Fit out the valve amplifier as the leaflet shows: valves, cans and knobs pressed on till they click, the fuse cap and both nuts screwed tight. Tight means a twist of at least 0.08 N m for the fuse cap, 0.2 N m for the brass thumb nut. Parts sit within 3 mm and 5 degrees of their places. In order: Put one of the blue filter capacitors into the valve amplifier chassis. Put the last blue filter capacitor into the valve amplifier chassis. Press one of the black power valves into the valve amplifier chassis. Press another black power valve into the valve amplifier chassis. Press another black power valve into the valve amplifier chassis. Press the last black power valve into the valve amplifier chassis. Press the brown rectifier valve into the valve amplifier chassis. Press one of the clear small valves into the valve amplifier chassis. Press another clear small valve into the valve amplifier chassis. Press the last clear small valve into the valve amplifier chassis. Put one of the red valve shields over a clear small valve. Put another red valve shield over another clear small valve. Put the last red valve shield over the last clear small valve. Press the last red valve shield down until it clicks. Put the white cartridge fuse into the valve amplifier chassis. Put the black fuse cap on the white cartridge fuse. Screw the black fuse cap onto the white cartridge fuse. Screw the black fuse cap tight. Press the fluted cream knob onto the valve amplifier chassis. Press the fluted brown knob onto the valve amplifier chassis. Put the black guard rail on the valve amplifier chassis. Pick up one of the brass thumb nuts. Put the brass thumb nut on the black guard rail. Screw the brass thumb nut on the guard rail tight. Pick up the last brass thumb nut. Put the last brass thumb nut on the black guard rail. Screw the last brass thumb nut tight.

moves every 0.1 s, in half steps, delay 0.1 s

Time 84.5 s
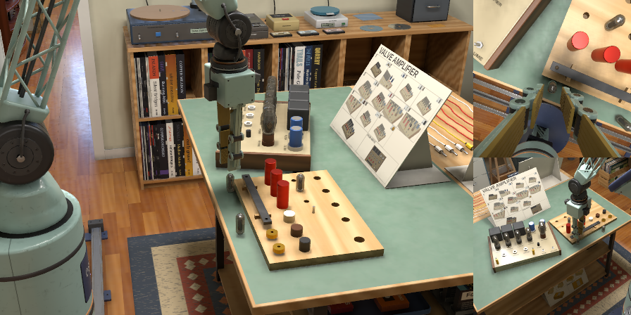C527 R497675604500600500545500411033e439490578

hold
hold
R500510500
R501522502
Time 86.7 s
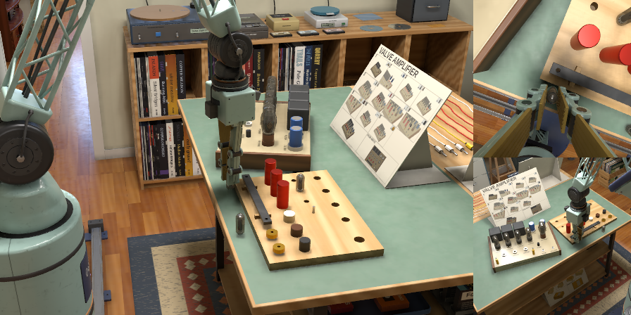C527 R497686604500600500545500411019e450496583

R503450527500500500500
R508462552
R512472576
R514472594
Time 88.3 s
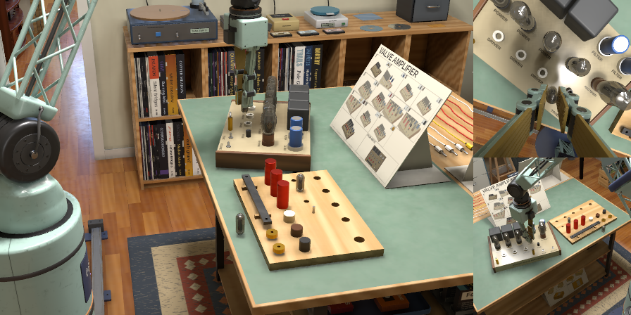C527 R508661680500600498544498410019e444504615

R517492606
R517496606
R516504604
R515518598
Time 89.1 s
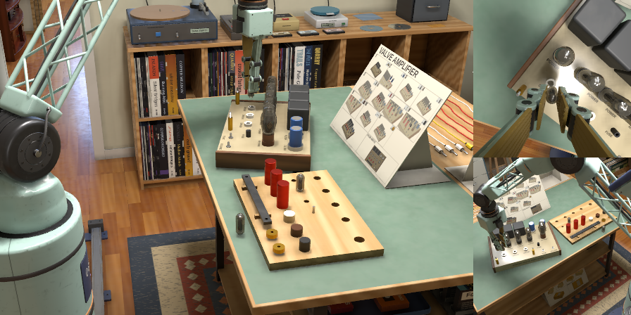C527 R514668716500600498544499410019e451521639

R500514500
hold
hold
hold
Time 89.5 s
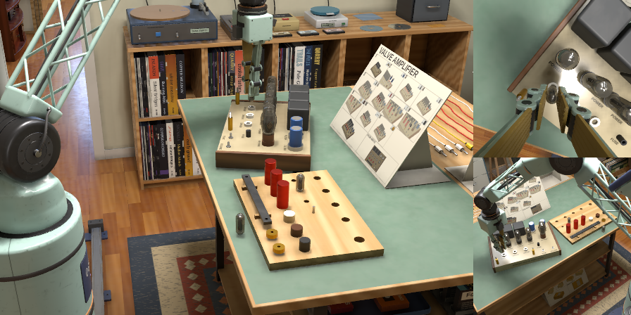C527 R514669716500600500544500410019e451521638

R502510499
R503520498
R502524499
R500522500
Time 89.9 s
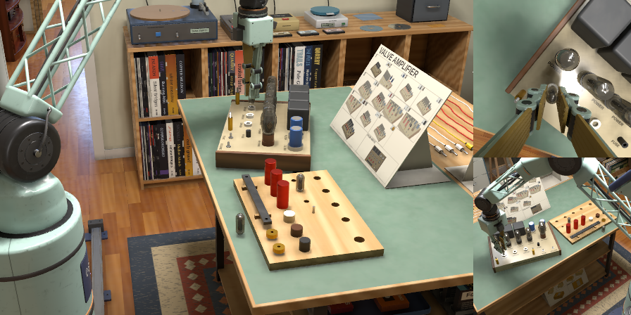C527 R514672715500600500544500410019e452522639

R500518500
R500516500
R500514500
R500518500
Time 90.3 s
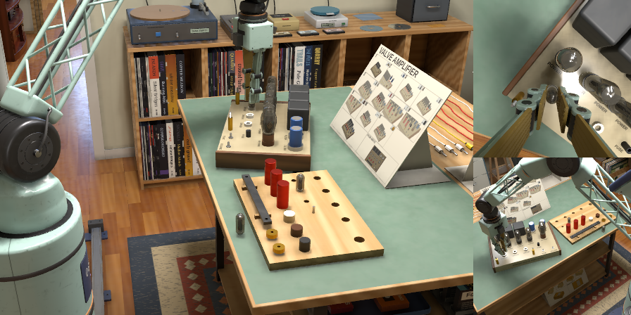C527 R514675715500600500544500410019e453523640

R500526500
R500532500
hold
R500532500
hold
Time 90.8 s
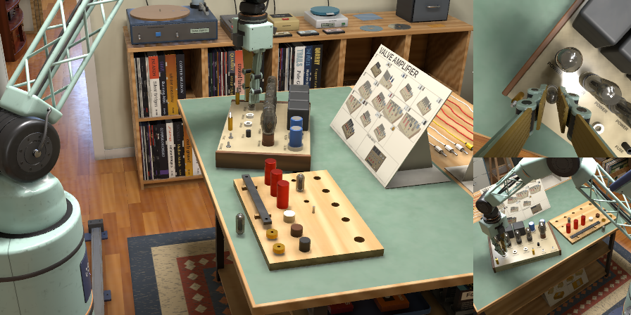C527 R514676715500600500544500410019e454523641

hold
R500514500
R500498500
R500494500
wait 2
R500494500500500500510
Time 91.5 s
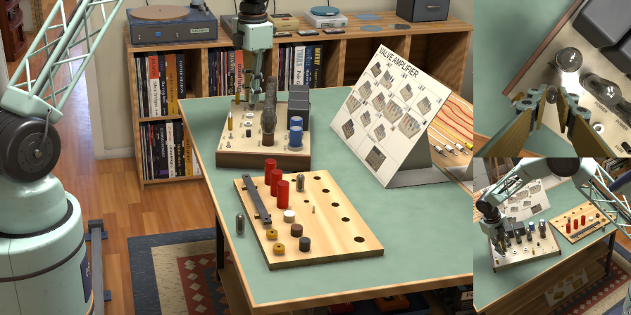C527 R514676715500600500544500410019e453523640

hold
hold
hold
hold
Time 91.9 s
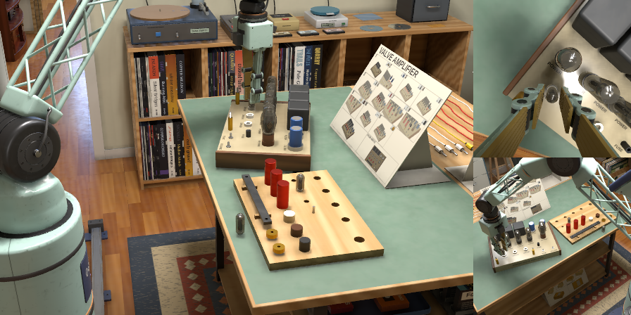C527 R514675715500600500544500410030e453523640

R500502500
R500496500
R500486500
R500464500
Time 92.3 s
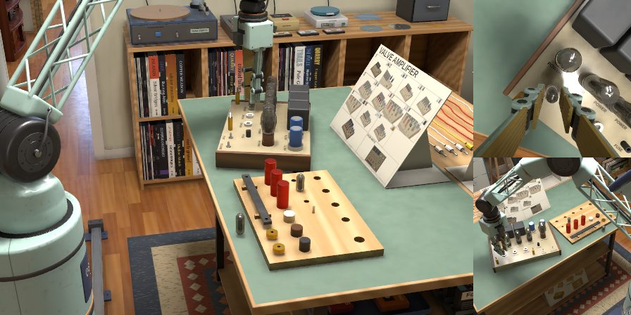C527 R514674715500600500544500410029e453523640

R500440500
R500424500
R501418497
R505422482
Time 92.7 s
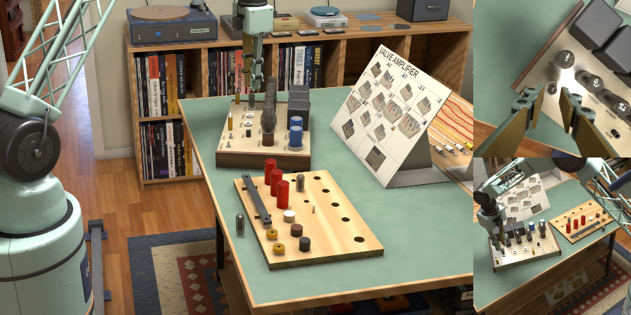C527 R514658715501600500544500410030e449517635

R510438457
R518456430
R523470408
R522478396
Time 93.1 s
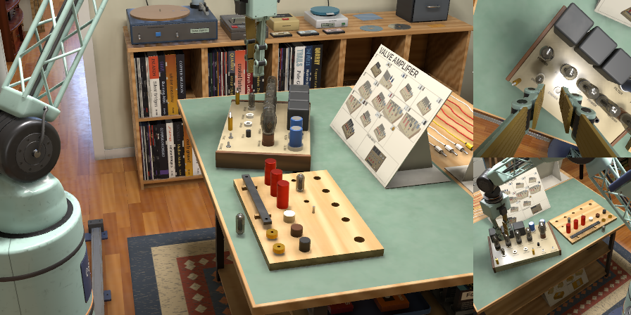C527 R517648704501600501544500410030e447511627

R523486394
R525492392
R526496394
R526498394
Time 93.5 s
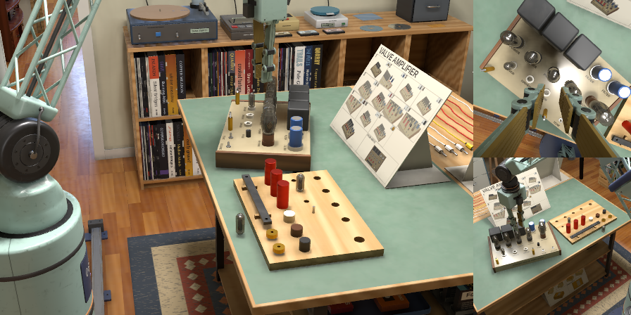C527 R523645679500600502544501410030e446502609

R525500392
R526500391496500501504
R526500394
R526500394
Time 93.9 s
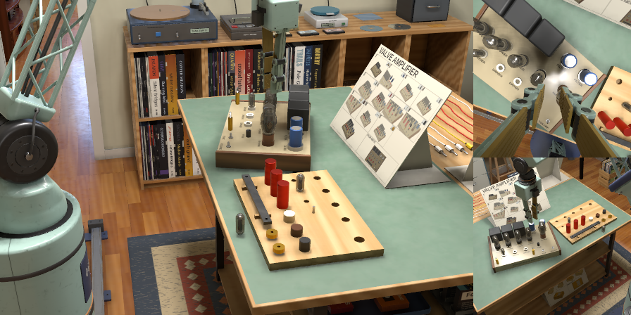C527 R527645659500600502544502410030e446499600

R523498394
R525500392
R526502394
R526506394
